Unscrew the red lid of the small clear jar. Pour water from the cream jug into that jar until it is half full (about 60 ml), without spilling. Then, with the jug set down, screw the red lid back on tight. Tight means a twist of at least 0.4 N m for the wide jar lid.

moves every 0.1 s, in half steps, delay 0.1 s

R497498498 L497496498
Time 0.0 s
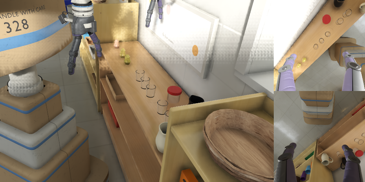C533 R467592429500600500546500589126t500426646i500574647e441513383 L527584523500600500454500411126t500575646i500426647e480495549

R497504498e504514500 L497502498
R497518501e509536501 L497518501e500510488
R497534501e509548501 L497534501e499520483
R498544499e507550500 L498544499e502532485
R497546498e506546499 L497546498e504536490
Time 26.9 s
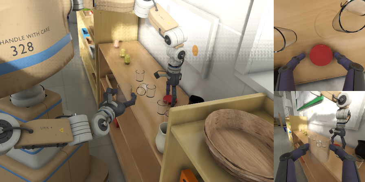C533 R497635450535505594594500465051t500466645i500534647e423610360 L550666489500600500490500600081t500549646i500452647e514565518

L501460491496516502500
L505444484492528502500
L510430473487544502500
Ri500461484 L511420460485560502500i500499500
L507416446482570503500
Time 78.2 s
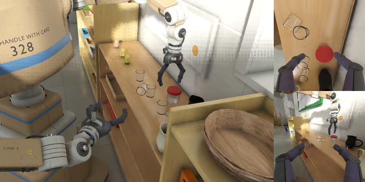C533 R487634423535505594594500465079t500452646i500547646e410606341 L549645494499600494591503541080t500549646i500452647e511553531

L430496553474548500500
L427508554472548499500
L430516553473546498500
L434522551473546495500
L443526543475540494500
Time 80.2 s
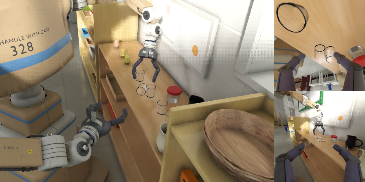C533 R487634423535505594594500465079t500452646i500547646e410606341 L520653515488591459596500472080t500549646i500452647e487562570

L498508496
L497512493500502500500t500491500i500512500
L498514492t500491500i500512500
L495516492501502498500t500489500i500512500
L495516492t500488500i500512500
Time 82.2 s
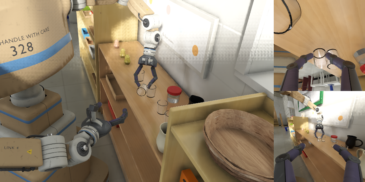C533 R487634423535505594594500465079t500452646i500547646e410606341 L520661511487590459595500469032t500525645i500476647e492564566

L485496509500494500500t500492498i500513496
L480496514500490500500t500491498i500513496
L478496517500486500500
L480496521500482500500t500493499i500509498
L483498527500474500500
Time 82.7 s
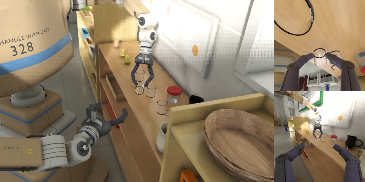C533 R487634423535505594594500465079t500452646i500547646e410606341 L516661515491590458598500478031t500525646i500477646e486564570

L484498530500470500500t500494498
L484498530500470500500
L487498525500474500500
L491500515500482500500
L495500509500490500500
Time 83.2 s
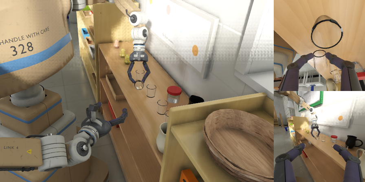C533 R487634423535505594594500465079t500452646i500547646e410606341 L513661522501590457600500502031t500525646i500477647e475565578

hold
hold
hold
L497496498507500500500
L497496498513500501500
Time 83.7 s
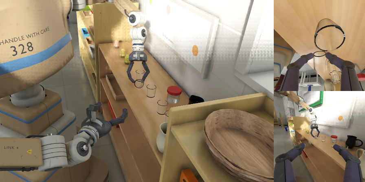C533 R487634423535505594594500465079t500452646i500547646e410606341 L512662523503591458600500507031t500525646i500477647e473565578

L496496495524500503500
L494496494530498504500
L495494492532498505500t500493499i500510497
L496494495532498505500t500492498i500512496
L498494496527500502500t500491498i500513496
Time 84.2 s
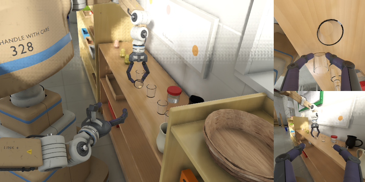C533 R487634423535505594594500465079t500452646i500547646e410606341 L512661522500598478600502508031t500525646i500477647e482564574

L498496496518500502500t500492498
L497498498511500502500t500494498i500509497
hold
hold
hold
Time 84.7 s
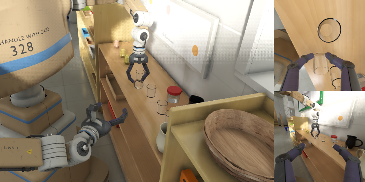C533 R487634423535505594594500465079t500452646i500547646e410606341 L511661522499600493600502508030t500525646i500478646e490564568

hold
hold
hold
L497498501
hold
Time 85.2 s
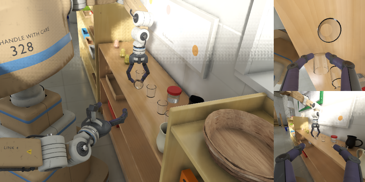C533 R487634423535505594594500465079t500452646i500547646e410606341 L511661522499600493600502508030t500525646i500478646e490564568

hold
hold
L497498498503498499500t500497499i500505499
L497498498508498498500t500499500i500501500
L499496497514496499500t500502500i500498500e534492467
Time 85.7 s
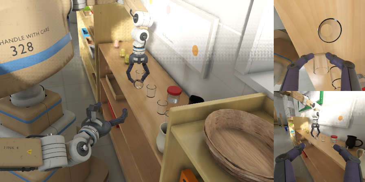C533 R487634423535505594594500465079t500452646i500547646e410606341 L511661522499600494600502509031t500525646i500477646e490564567

L501496494521494501500t500504500i500496500
L502498489527494502500t500511500i500488500
L499500486531496503500t500511500i500486500
L501500484534498502500t500507500i500490500
L500502481536500503500e559500384
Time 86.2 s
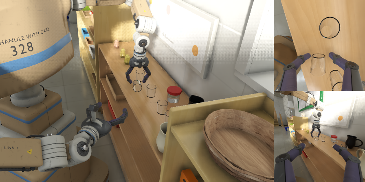C533 R487634423535505594594500465079t500452646i500547646e410606341 L512661521497598517599500514054t500536646i500465647e502562553

L501502479536500506500e552502370
L501502479536500506500e539504364
L500504481536500506500e524508369
L502502482533500504500e512514378
L499500486525500501500e502514405
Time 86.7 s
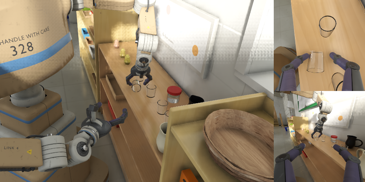C533 R487634423535505594594500465079t500452646i500547646e410605341 L512663516493587550599500514057t500537646i500463647e514563520

L498500492516502501500e497510440
L498500496509502501500
L498498499502500501500
hold
hold
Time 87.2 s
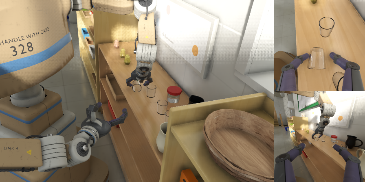C533 R487634423535505594594500465079t500452646i500547646e410606341 L512663515492581558599500514057t500537646i500463647e514565506

L492496490498504499500t500494500i500506500
L487496483496508500500t500488500i500512500e499490483
L491498488t500488500i500512500
Lt500489500i500512500
L497498501t500498499i500505499
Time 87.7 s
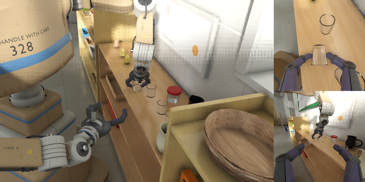C533 R487634423535505594594500465079t500452646i500547646e410605341 L511663512494582557599500510041t500528646i500471647e513564504

Lt500492497i500514496
Lt500486495i500522492
Lt500485495
Lt500483495i500523492
hold
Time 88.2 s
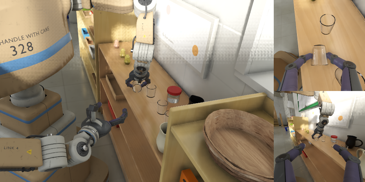C533 R487634423535505594594500465079t500452646i500547646e410605341 L511663512494582557599500510038t500527646i500473646e513564504

hold
L497494501497500501500
L497488501493502500500
L501482503487502499500
L500480504481502500500
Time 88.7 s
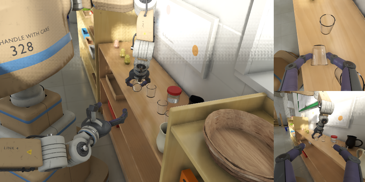C533 R487634423535505594594500465079t500452646i500547646e410605341 L511662512495584554600501509038t500527646i500473646e514562506

L500482504473504502500
L500482507467506503500
L502484508466506502500
L501488506466504502500
L501490506466504502500e468508609
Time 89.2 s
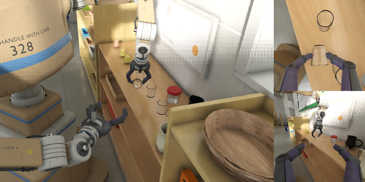C533 R487634423535505594594500465079t500452646i500547646e410605341 L512658513494596529600505504038t500527646i500473646e512555528

Re502502501 L504492509464506501500e455522611
L505492510464506501500e447522601
L506494509464506501500e445520586
L505498510466506502500e446526573
L506496509466506502500
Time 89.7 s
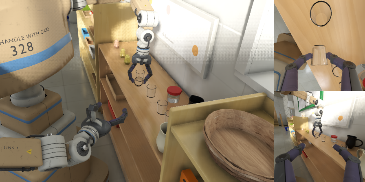C533 R487634423535505594594500465079t500452646i500547646e410606341 L513657515493600496600507497038t500527646i500473646e499559557

L506496509463506503500
L508496510464504501500
L506498509464504501500
L506500509464506501500
L505504508464506501500
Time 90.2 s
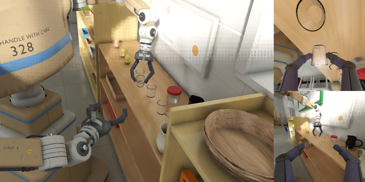C533 R487634423535505594594500465079t500452646i500547646e410606341 L516657516489592463599507489038t500527646i500473646e486563570

L505506508466504502500
L505506508464504501500
L506506506465506500500
L506506506467506501500
L504508505468504502500
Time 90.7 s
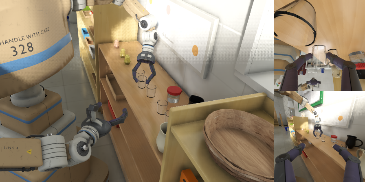C533 R487634423535505594594500465079t500452646i500547646e410606341 L518659518485575435598504482038t500527646i500473646e485566571

L502508504476502501500
L498508503484502499500
L497506501491502499500
L497506501
L498502499
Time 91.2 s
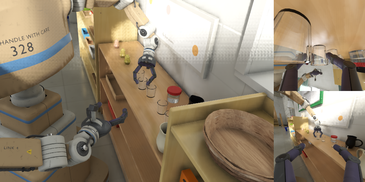C533 R487634423535505594594500465079t500452646i500547646e410606341 L519662518482563424598502479038t500527646i500473646e488570568

L498500499
hold
L498498499
hold
hold
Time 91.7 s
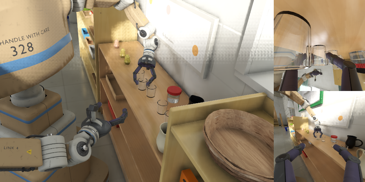C533 R487634423535505594594500465079t500452646i500547646e410606341 L519663518482563424598502479038t500527646i500473646e489571567

L498498499t500488497i500518495
Lt500496499i500506499
L498500499t500501500i500499500
Lt500503500i500497500
Lt500505500i500496500
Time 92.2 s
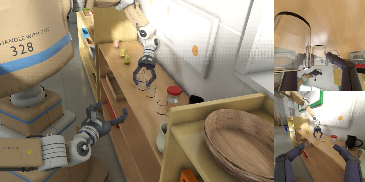C533 R487634423535505594594500465079t500452646i500547646e410606341 L519663518482563424598502479041t500528646i500471647e489571567

L497494498t500513500i500488500
L497488498t500511500i500490500
L497482501t500507500i500493500
L498474499
L497464498
